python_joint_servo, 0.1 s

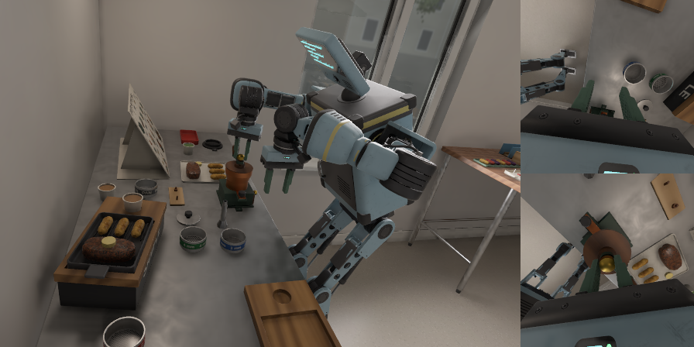R joints 118 13 -80 90 -87 100 -162, 484 -7 181, 1 0 -100, 86 -51 1, 26. L joints 132 54 -93 109 -77 97 -36, 464 268 203, 1 0 -100, 100 -4 1, 46. Torso joints 429. Base. Camera 858 1019 637, -37 -83 -43, -93 33 16
right.servo_j([2.063, 0.221, -1.401, 1.564, -1.514, 1.751, -2.826])
right.gripper.move(0.026)
left.servo_j([2.301, 0.939, -1.629, 1.908, -1.343, 1.688, -0.634])
left.gripper.move(0.046)
torso.move(0.429)
base.move(0.000, 0.000, 0.000)

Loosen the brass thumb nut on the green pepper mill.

right.servo_j([2.065, 0.219, -1.403, 1.570, -1.513, 1.758, -2.825])
right.gripper.move(0.000)
left.servo_j([2.302, 0.940, -1.628, 1.911, -1.343, 1.688, -0.632])
